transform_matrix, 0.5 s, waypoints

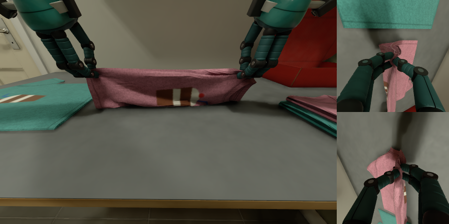R 487 -187 111, 40 -1 -92, -92 2 -40, 0, tips 0 7 141, 12 23 146, -12 23 146. L 471 188 106, 39 0 -92, 92 -1 39, 0, tips 0 7 145, 12 -6 146, -12 -7 146. Base. Head 0 31. Camera 189 0 161, 85 0 -52, 0 -100 0
right matrix: -0.019 -0.916 0.402 0.487 -1.000 0.017 -0.009 -0.187 0.002 -0.402 -0.916 0.111; gripper: 0.000; thumb: 0.000 0.007 0.141; index: 0.012 0.023 0.146; middle: -0.012 0.023 0.146
left matrix: 0.010 0.920 0.392 0.471 1.000 -0.008 -0.005 0.188 -0.001 0.392 -0.920 0.106; gripper: 0.000; thumb: 0.000 0.007 0.145; index: 0.012 -0.006 0.146; middle: -0.012 -0.007 0.146
base: 0.000 0.000 0.000
head: 0.000 0.549

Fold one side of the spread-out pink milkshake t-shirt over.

right matrix: -0.019 -0.958 0.286 0.443 -1.000 0.017 -0.010 -0.186 0.005 -0.286 -0.958 0.067; thumb: 0.000 0.022 0.130; index: 0.012 0.008 0.140; middle: -0.012 0.005 0.139
left matrix: 0.010 0.962 0.272 0.425 1.000 -0.009 -0.004 0.188 -0.001 0.272 -0.962 0.064; thumb: 0.000 -0.018 0.129; index: 0.012 0.013 0.136; middle: -0.012 0.012 0.136
head: -0.002 0.548
